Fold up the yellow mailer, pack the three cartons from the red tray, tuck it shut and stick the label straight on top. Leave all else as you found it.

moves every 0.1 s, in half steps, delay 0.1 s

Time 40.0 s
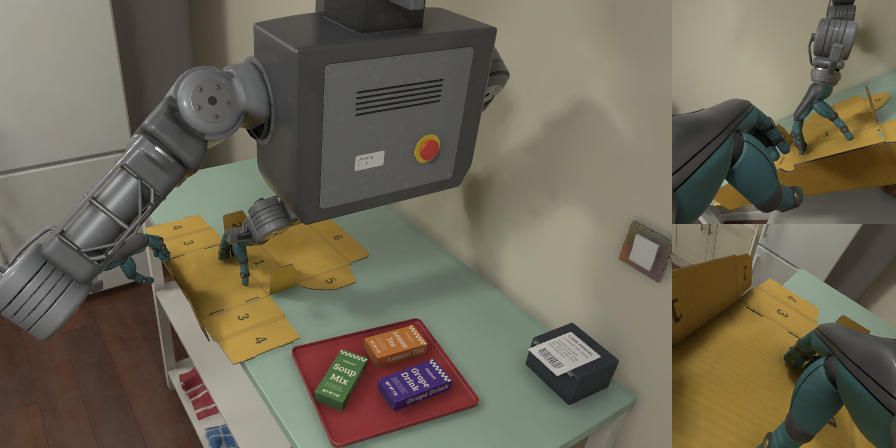C532 R448716526488599496444496583096t513488622i521603625m504605625r488604622e548649548 L409696507540582540462555425041t515481624i521425625m504426625r488425622e409631398

Rt505507501m497481502 L504516564496476490500e506532533
L527518545497484492500
L542514534496488494500
L550508531496490494500
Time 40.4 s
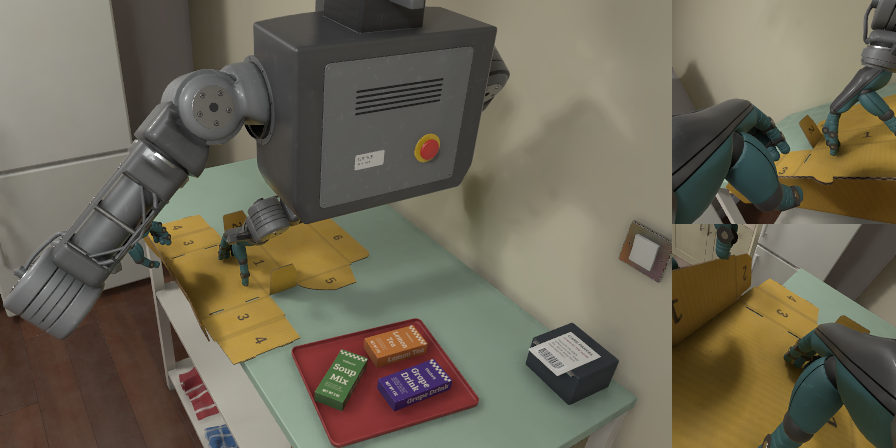C532 R448716526488599496444496583096t513487622i521603625m504605625r488604622e548649547 L412699518540581543475555420040t515481624i521425625m504426625r488425622e411637403

L553506530494490493500
Rm498480502 L553510530494490493500
L551516529496490494500e506514513
L546522525498490495500
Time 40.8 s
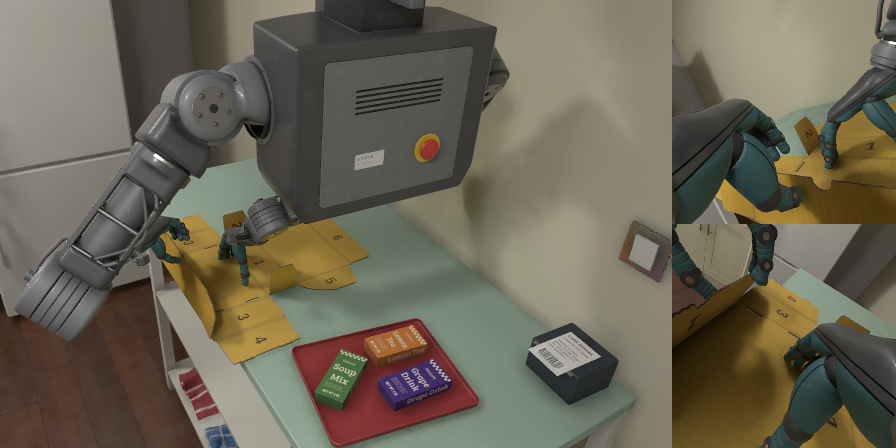C532 R448716526488599496444496583096t513487621i521603625m503604625r488604622e548649547 L421700524540581542483552416042t513483624i521425625m504426625r488425622e412639405

L539526522498492495500t503497500
L533530515
L528532511t504495500
Rm499480502 L530540510t505493500
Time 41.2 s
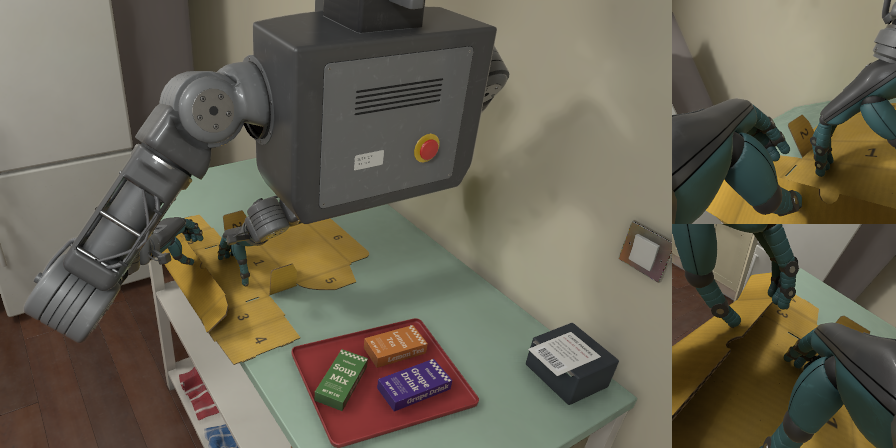C532 R447716526488599496444496583096t512486621i521603625m502604625r488604622e548649547 L426703528540581543488551415045t513486624i521425625m504426625r488425622e413641408

Rt508508502 L535546510t504492500
Lt503491501
L537540509t502491501
Rm501481503 Lt502492502
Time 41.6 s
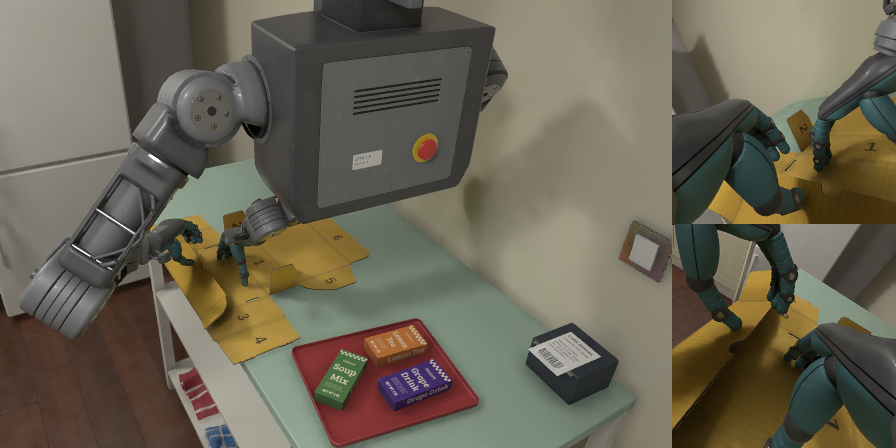C532 R447716526488599497445496583096t511486621i521603625m501603625r488604622e548649547 L425705528539583540486548413042t516482623i521425625m504426625r488425622e411641409

Rm502481503
Rt509508502
Rm502481503 Lt501493502
Rm502481503
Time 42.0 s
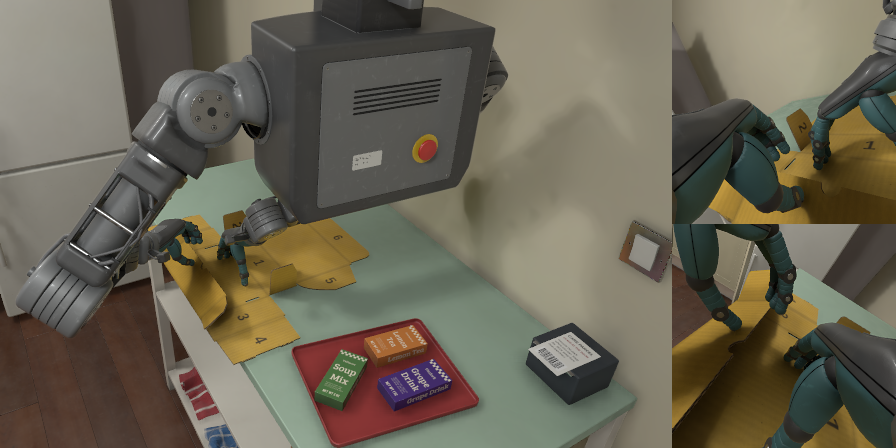C532 R447716526488599497445496583096t511486621i521603625m502603625r488604622e548649547 L425705528539583539486548413041t516482624i521425625m504426625r488425622e411641409

Rt509508502m502481503
Lt500492501
Rm503481502
Rt509508502
hold
Rm502482503 Lt500491500
Rt509508503
